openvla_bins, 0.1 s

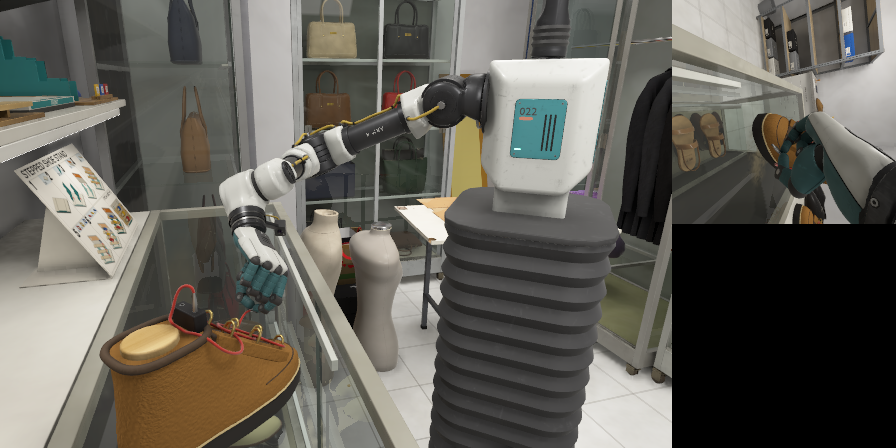R -139 145 734, -31 93 -21, 79 13 -60, 0, tips 17 37 106, 19 53 108, 6 45 61, -10 43 55, -22 42 50. Base. Camera 446, 0 -95 -31

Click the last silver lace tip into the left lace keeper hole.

124 119 115 115 128 143 0 128 130 127 129 126 126 128 128 128 128 128 128 128 128 128 128 128 128
